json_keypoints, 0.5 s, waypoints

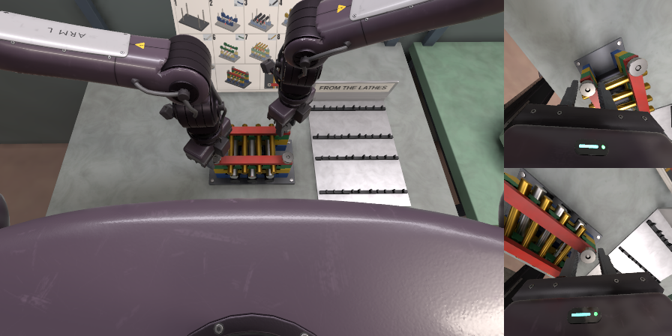R 451 -91 133, 0 -1 -100, 70 -71 0, 37. L 361 93 131, 0 -1 -100, 86 -51 0, 37. Base. Head 0 68. Camera 114 1 675, 37 0 -93, 0 -100 0
{"right": {"points": [451.4, -90.0, 253.2, 431.0, -70.3, 133.1, 471.4, -111.1, 133.3]}, "left": {"points": [361.0, 93.8, 251.0, 385.4, 78.4, 131.0, 336.3, 107.8, 130.9]}, "base": [0.0, 0.0, 0.000], "head": [-0.001, 1.185]}

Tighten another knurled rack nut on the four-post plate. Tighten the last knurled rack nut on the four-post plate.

{"right": {"points": [451.2, -91.0, 252.8, 424.4, -100.7, 132.8, 478.7, -82.3, 132.9]}, "left": {"points": [360.8, 93.4, 251.1, 384.7, 108.3, 130.9, 336.2, 76.6, 131.3]}, "base": [0.0, 0.2, 0.000], "head": [-0.001, 1.182]}
